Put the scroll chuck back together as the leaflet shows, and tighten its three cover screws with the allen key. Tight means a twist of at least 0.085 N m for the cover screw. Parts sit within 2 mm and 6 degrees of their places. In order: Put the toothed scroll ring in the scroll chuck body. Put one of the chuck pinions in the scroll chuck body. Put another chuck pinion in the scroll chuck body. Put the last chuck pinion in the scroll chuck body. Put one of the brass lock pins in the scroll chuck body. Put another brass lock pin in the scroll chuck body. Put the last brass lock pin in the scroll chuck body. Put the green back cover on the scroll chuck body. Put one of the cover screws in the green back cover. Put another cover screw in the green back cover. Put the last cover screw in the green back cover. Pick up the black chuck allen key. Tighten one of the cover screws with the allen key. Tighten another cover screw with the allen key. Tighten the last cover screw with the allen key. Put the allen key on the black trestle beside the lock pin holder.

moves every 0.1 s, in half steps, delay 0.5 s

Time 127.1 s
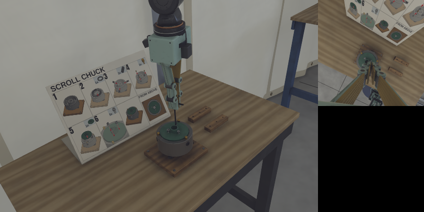C534 R505631451500600500549500587004e578456428

R500500500500582500500
R500502500500582500500
R500500500500582500500
R500500500500582500500
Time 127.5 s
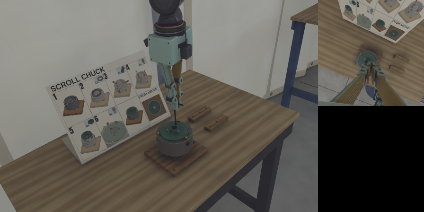C534 R505631451500600500568500574004e578456428

R500500500498582499500
R500500500498584499500
R500500500500584500500
R500500500501584498500
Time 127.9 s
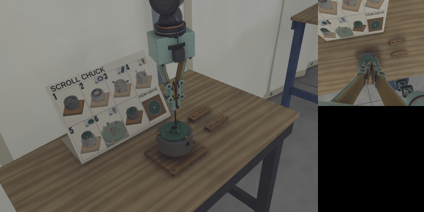C534 R505631451500600500597500523004e578456428

R500500500500582500500
R500500500500582500500
R500502500500584500500
R498502499500584500500
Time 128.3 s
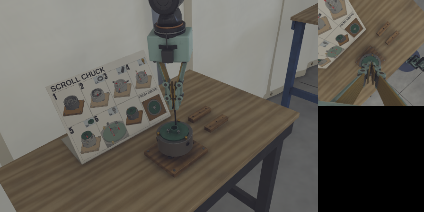C534 R505632451500600500593500463004e578456428

R500502500500582500500
R500502500500582500500
R500502500500584500500
R499502502500584500500
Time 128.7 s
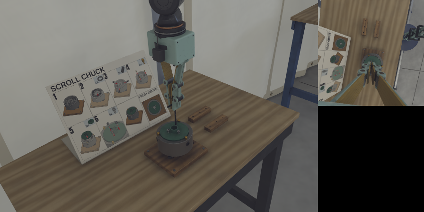C534 R505632451500600500556500417004e577456428

R500502500500582500500
R500502500500582500500
R500502500500584500500
R500504500500584500500
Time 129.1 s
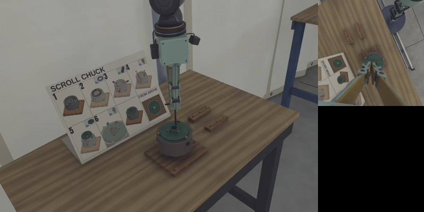C534 R505632451500600500499500400004e577457428

R500502500502582501500
R500502500500582500500
R499500502498584499500
R500500500500584500500
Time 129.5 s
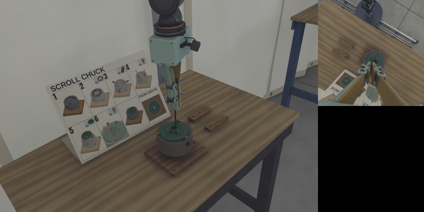C534 R505632451500600500442500418004e577457428

R500500500500582500500
R500500500503582500500
R500500500500582500500
R500500500500584500500
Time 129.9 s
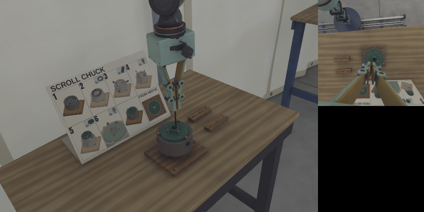C534 R505632451500600500406500466004e577457428

R500500500500584500500
R500500500500584500500
R500500500500582500500
R500500500500582500500
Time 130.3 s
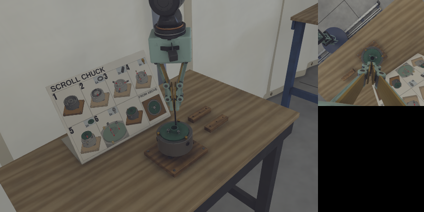C534 R505632451500600500403500525004e577457428

R500500500500582500500
R500500500500584500500
R500500500500584500500
R500500500500578500500
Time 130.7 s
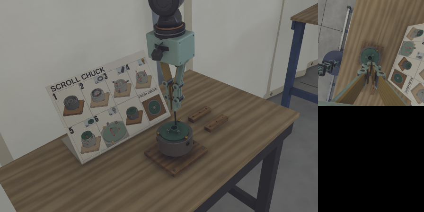C534 R505632451500600500435500576004e577457428

R500500500500548500500
R500500500500518500500
hold
hold
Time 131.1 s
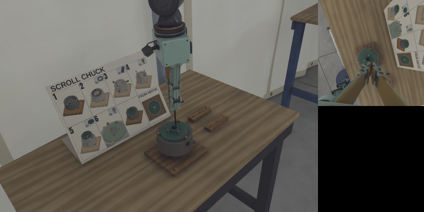C534 R505632451500600500489500599004e577457428

R500496500500494500500
R500490500500484500500
R500488500500472500500
R500490500500462500500
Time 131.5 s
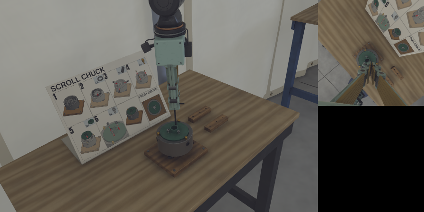C534 R505632451500600500511500599004e577457428

R500496500500444500500
R501498498500426500500
R500500500500418500500
R500500500500416500500
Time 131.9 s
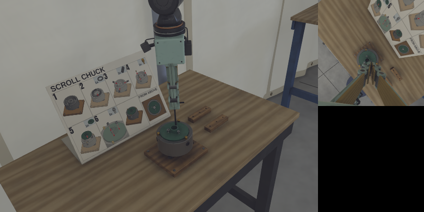C534 R505631451500600500500500600004e578456428

R500500500500416500500
R500500500500416500500
R500500500500416500500
R500500500498416499500
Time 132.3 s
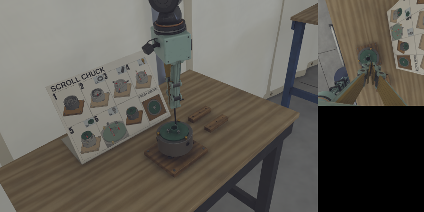C534 R505630451500600500453500588004e578456427

R500500500498416499500
R500500500500416500500
R500500500500416500500
R500500500500416500500
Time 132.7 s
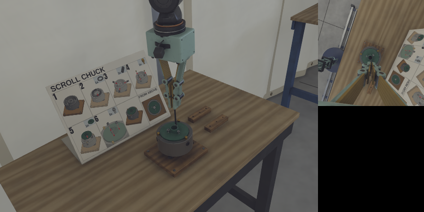C534 R505630451500600500411500545004e578456427

R500500500500414500500
R500500500500414500500
R500500500500416500500
R500500500500416500500
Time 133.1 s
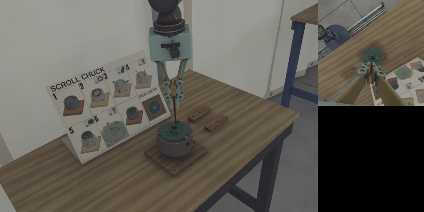C534 R505630451500600500401500486004e578456427

R500500500500416500500
R500498500500414500500
R500500500500414500500
R500500500500416500500
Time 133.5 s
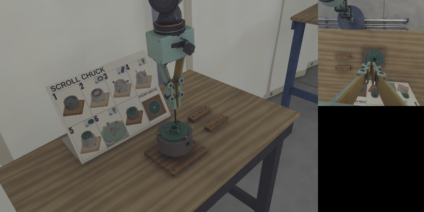C534 R505630451500600500427500431004e578456427

R500500500500416500500
R500500500500416500500
R500500500500414500500
R500500500500414500500
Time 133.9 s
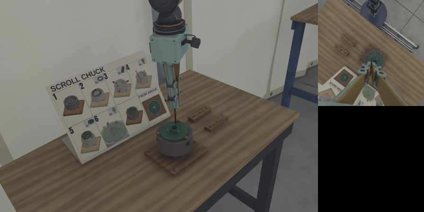C534 R505630451500600500481500402004e578456427

R500500500500416500500
R500500500500416500500
R500500500500416500500
R500500500500414500500
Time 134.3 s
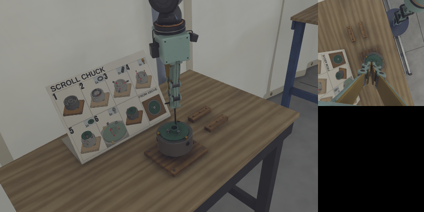C534 R505630451500600500541500409004e578456427

R500500500500416500500
R500500500500416500500
R500500500500416500500
R500500500500414500500
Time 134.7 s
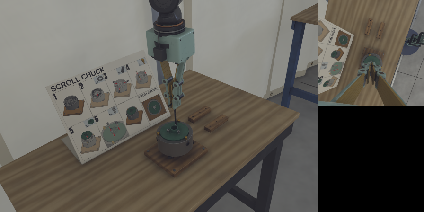C534 R505630451500600500586500449004e578456427

R500500500500428500500
R500504500500450500500
R500508500500472500500
R500512500
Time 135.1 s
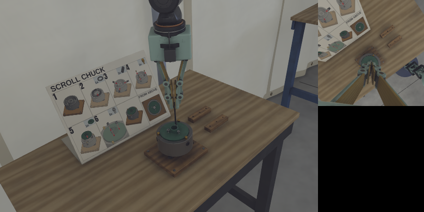C534 R505630451500600500600500508004e578456427

R500510500500516500500
R500504500500550500500
R500500500500574500500
R500500500499582502500
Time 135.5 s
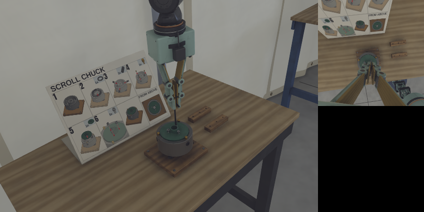C534 R505631451500600500589500546004e578456427

R500500500499582502500
R500500500498582499500
R500500500498582499500
R500500500500584500500
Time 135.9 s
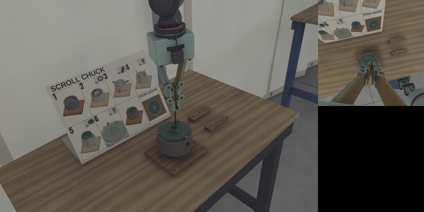C534 R505632451500600500598500518004e577457428

R500500500500584500500
R500500500500582500500
R500500500500582500500
R500500500500584500500
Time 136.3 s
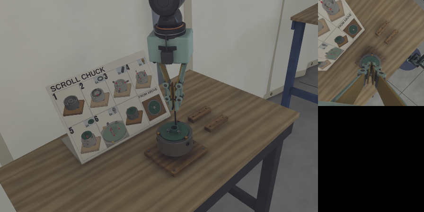C534 R505632451501600500591499459004e577457428

R500500500500584500500
R500500500498582499500
R500500500500582500500
R500500500502584501500
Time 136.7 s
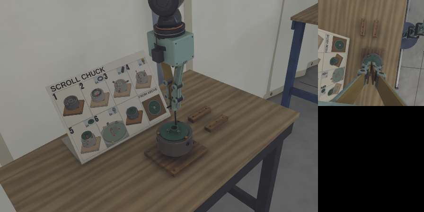C534 R505632451500600500552500415004e577457428

R500500500500584500500
R500500500500584500500
R500500500500582500500
R500500500500582500500
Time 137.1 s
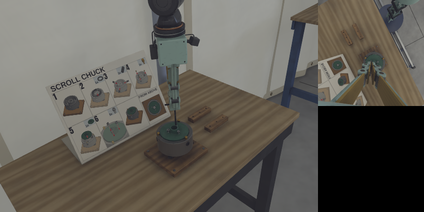C534 R505632451500600500494500400004e577457428

R500500500500584500500
R500500500500584500500
R500500500500584500500
R500500500500582500500
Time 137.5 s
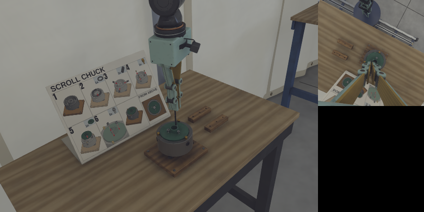C534 R505632451500600500438500421004e577457428

R500500500500584500500
R500500500500584500500
R500500500500584500500
R500500500500582500500
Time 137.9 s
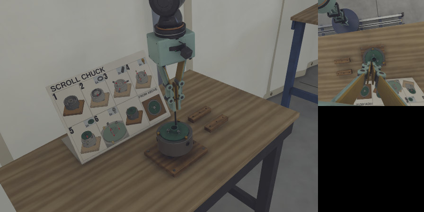C534 R505632451500600500404500470004e577457428

R500500500500582500500
R500500500500584500500
R500500500500584500500
R500500500500584500500
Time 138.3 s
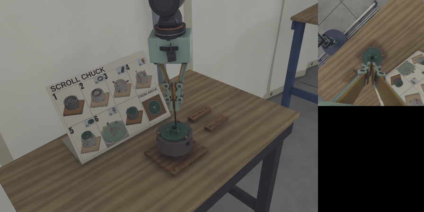C534 R505632451500600500405500530004e577457428

R500500500500584500500
R500500500500584500500
R500500500500582500500
R500500500500568500500
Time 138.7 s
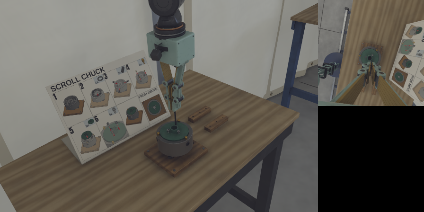C534 R505632451500600500439500579004e577457428

R500500500500536500500
hold
R500500500500500500500
hold
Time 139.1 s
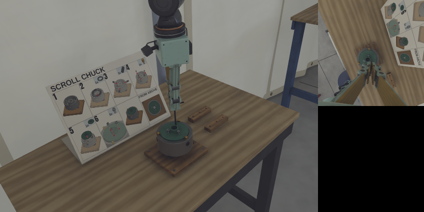C534 R505632451500600500495500600004e577457428

R500498500500498500500
R500492500500490500500
R500488500500480500500
R500488500500470500500
R500494500500454500500
R500498500500436500500
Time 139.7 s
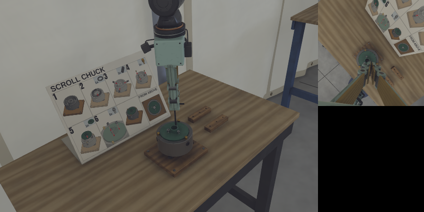C534 R505632451500600500511500599004e577457428

R500500500500422500500
R500500500500416500500
R500500500500416500500
R500500500500416500500
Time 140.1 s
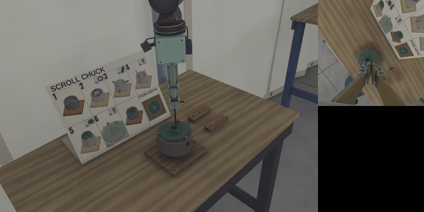C534 R505630451500600500494500600004e578456427

R500500500500416500500
R500500500500416500500
R500500500500416500500
R500500500500416500500
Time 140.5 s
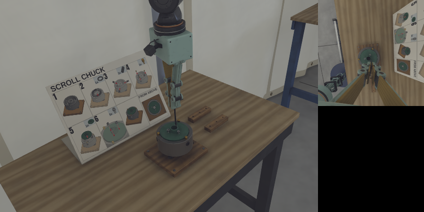C534 R505630451500600500441500581004e578456427

R500500500498416499500
R500498500498416499500
R500500500500414500500
R500500500500414500500
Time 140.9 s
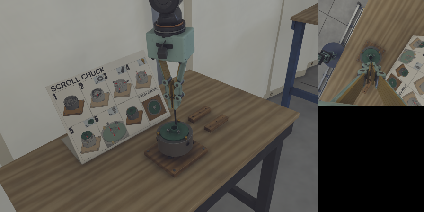C534 R505630451500600500406500533004e578456427

R500500500500416500500
R500500500500416500500
R500500500500416500500
R500500500500416500500
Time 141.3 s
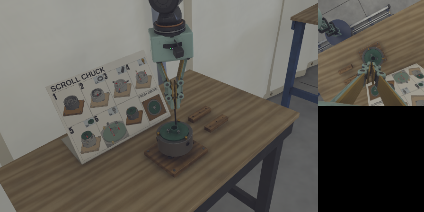C534 R505630451500600500404500473004e578456428

R500500500500414500500
R500500500500414500500
R500500500500416500500
R500500500500416500500
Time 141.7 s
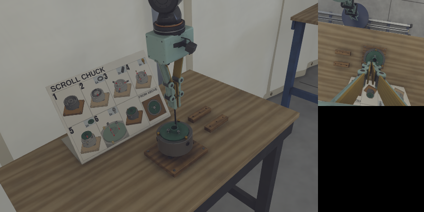C534 R505630451500600500444500417004e578456428

R500500500500416500500
R500500500500414500500
R500500500500416500500
R500500500500416500500
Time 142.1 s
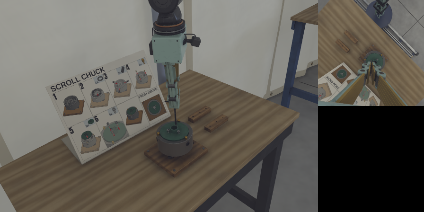C534 R505630451500600500494500400004e578456428

R500500500500416500500
R500500500500414500500
R500500500500414500500
R500500500500416500500
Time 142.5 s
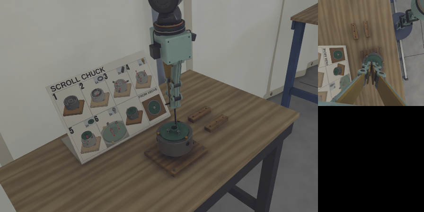C534 R505630451500600500553500415004e578456427

R500500500499416502500
R500500500499416502500
R502500501500418500500
R500502500500436500500
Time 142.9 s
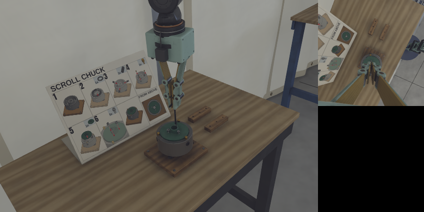C534 R505630451500600500592500461004e578456427

R500506500500458500500
R500508500500480500500
R500510500500496500500
R500508500500530500500
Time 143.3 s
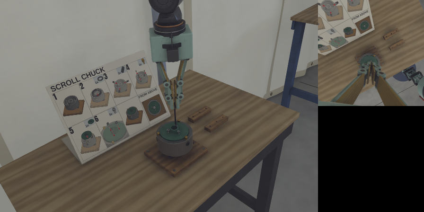C534 R505630451500600500598500521004e578456428

R500504500500562500500
R500500500500580500500
R500500500500582500500
R500500500500582500500
